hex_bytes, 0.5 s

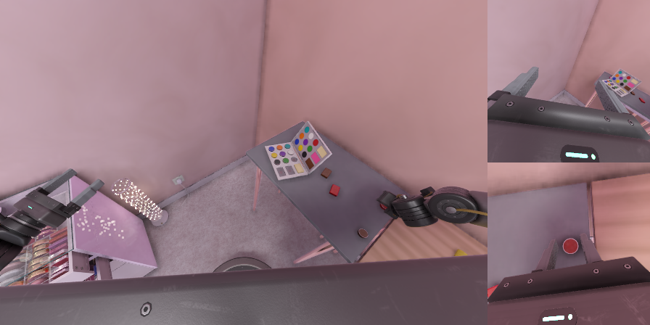R 583 615 266, 46 77 44, 70 0 -72, 44. L -454 393 243, 36 7 93, 93 -9 -35, 110. Camera 648, 0 79 61, 100 0 0

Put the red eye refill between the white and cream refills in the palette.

7B17FC8528008008009A0800800800800800800000
